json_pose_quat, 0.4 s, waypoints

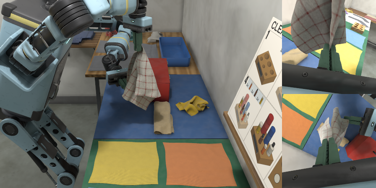R 457 -170 400, 1 -2 -100, -71 70 -2, 2. L 408 -114 190, 44 -87 -21, -89 -45 2, 2. Base. Camera 473 -1208 769, 0 87 -48, 100 0 0
{"right": {"position": [0.457, -0.170, 0.400], "rotation": [0.001, -0.387, 0.922, -0.013], "gripper": 0.002}, "left": {"position": [0.408, -0.114, 0.190], "rotation": [0.334, 0.666, -0.403, 0.532], "gripper": 0.002}, "base": [0.000, 0.000, 0.000]}

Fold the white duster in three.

{"right": {"position": [0.462, -0.177, 0.402], "gripper": 0.000}, "left": {"position": [0.416, -0.096, 0.201], "rotation": [0.314, 0.691, -0.444, 0.475], "gripper": 0.000}}
